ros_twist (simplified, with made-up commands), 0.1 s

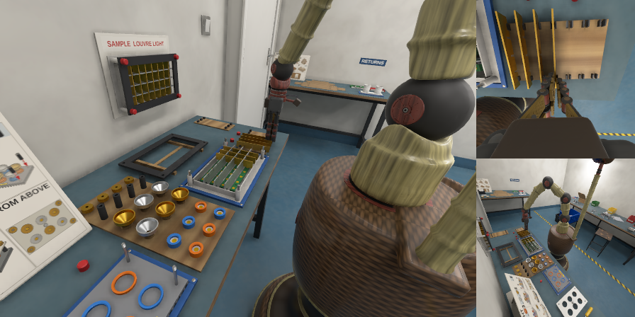R 432 -291 38, 0 1 -100, 24 -97 -1, 2. Base. Camera 149 530 412, 41 -76 -50, -86 -50 7

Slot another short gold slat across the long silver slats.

twist: {linear: {x: 0.000, y: -0.004, z: 0.011}, angular: {x: 0.00, y: 0.00, z: 0.00}}
gripper: {position: 0.000}
cmd_vel: {linear: {x: 0.000, y: 0.000}, angular: {z: 0.00}}
